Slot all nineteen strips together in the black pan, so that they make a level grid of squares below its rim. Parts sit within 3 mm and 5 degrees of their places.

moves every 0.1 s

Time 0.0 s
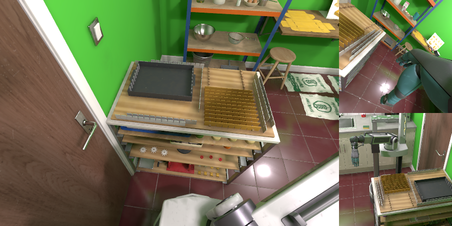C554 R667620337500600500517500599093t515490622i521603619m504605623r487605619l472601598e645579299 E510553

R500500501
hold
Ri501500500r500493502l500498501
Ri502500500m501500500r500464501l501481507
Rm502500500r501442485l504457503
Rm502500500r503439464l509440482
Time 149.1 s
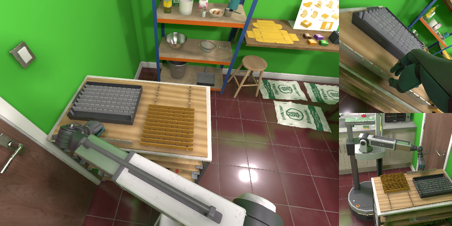C553 R408685348500600500512500599012t515534622i524561623m506561623r491532578l482532570e432633309 E510553

R501510501
R501508501
R501505501
hold
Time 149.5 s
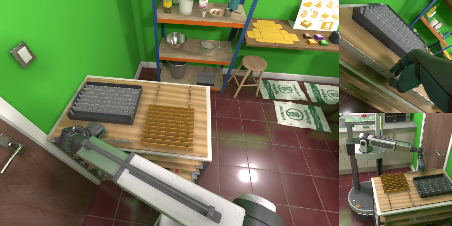C553 R408689348500600500512500599012t515534622i524561623m506561623r491532578l482532570e431636309 E510553

hold
Rt500502500i500498500m500498500
Rt500501500i500499500m500499500
Rt500505498i499497499m500497499r500499497l501500498
Rt500501500i500499500m500498500r500500499l500500501
Rt500501500m500499500l500500501
Rt500502499i500499500m500499499r500499498l500500499
Rt500504499m500498499r500499496l501500497
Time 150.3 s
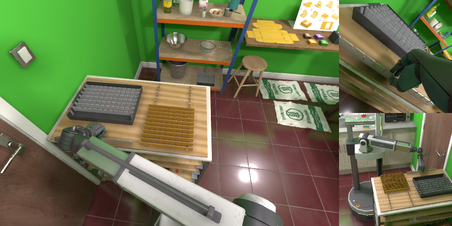C553 R408689349500600500512500599006t515537621i524559622m506558623r492531577l482532570e431637309 E510553

Rt500499500i500501500m500501500r500500501l500501501
Rt500502500i500499500m500499500r499500500l501500501
Rm500499500r500499498l501500499
Rr500499496l501499497
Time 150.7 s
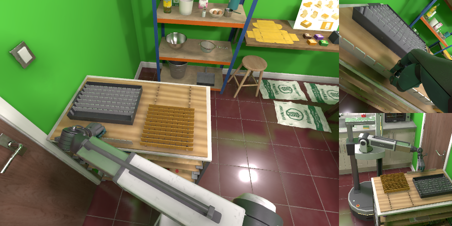C553 R408689349500600500512500599003t515540621i523557622m506557622r491531577l482532569e431637309 E510553

Rt500498501m500501501r500500501l500501502
Rt500501500i500499500m500499500l500501503
Rt500502499i500498499r500500499l501500500
Rt500499500i500501500m500500501r500501501l500500502
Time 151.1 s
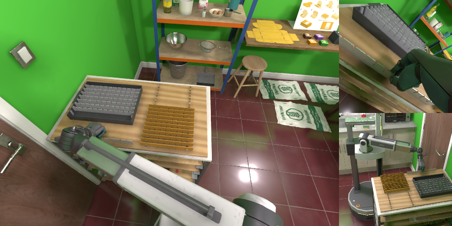C553 R408689349500600500512500599002t515540621i523556622m506557622r491531577l482532569e431637309 E510553

Rt500498501i500501500m500501500
hold
Ri500499500
hold
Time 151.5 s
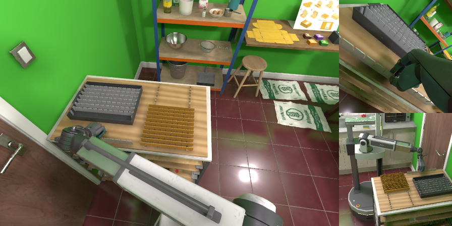C553 R408689349500600500512500599004t515538622i523557622m506557622r491532578l481532571e431637309 E510553

Rt500502500i500505501m500499500
Rt500505500i500503501m500496501
Rt500505500i500498500
Rt500504500i500499500m500495500
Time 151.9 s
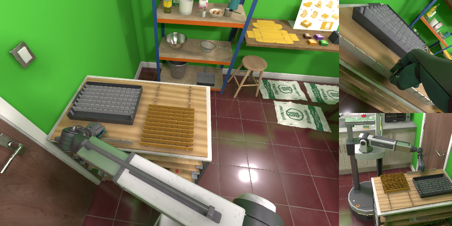C553 R408689349500600500512500599002t515541623i524559622m506556624r491532578l481532571e431636309 E510553

Rt500500499i500497499m500500499
Ri500496499
Rt500500499i500497499
Ri500502501
